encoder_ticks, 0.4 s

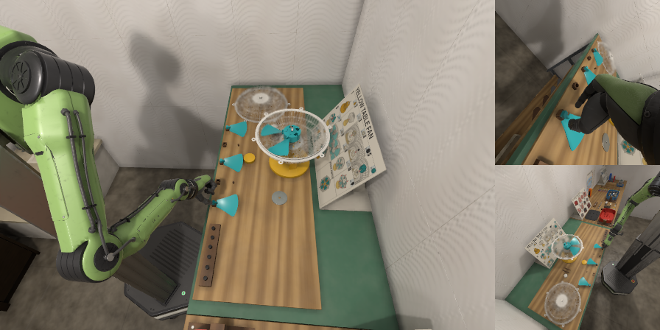R joints -47 29 116 -31 -5, 226 -301 68, 10 -36 -93, 90 42 -6, 15, tips 15 26 124, 16 68 125, 7 44 74, -10 40 66. Torso joints 929. Base. Camera -92 -714 887, 50 36 -79, 51 -86 -7
1510,2378,3372,1698,1992,15,15,26,124,16,68,125,7,44,74,-10,40,66,929,0,0,2048

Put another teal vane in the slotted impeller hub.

1515,2370,3341,1741,2011,15,16,25,124,16,68,125,7,44,74,-10,40,66,929,0,0,2048
